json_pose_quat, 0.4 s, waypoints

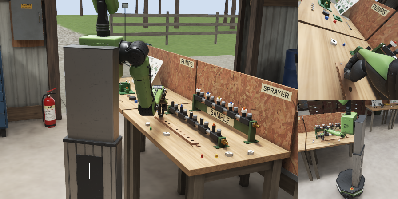R 587 -201 35, 0 0 -100, 99 -14 0, 3, tips 15 38 124, 24 55 125, 6 57 126, -10 40 62. Base. Camera -1573 -587 743, 94 20 -27, 21 -98 2
{"arm": {"position": [0.587, -0.201, 0.035], "rotation": [0.001, -0.753, -0.658, -0.001], "gripper": 0.003, "thumb": [0.015, 0.038, 0.124], "index": [0.024, 0.055, 0.125], "middle": [0.006, 0.057, 0.126], "ring": [-0.010, 0.040, 0.062]}, "base": [0.000, 0.000, 0.000]}

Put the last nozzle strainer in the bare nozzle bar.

{"arm": {"position": [0.587, -0.201, 0.037], "rotation": [0.002, -0.753, -0.658, -0.002], "gripper": 0.000, "thumb": [0.015, 0.044, 0.122], "index": [0.023, 0.051, 0.124], "middle": [0.006, 0.052, 0.124], "ring": [-0.010, 0.041, 0.058]}}
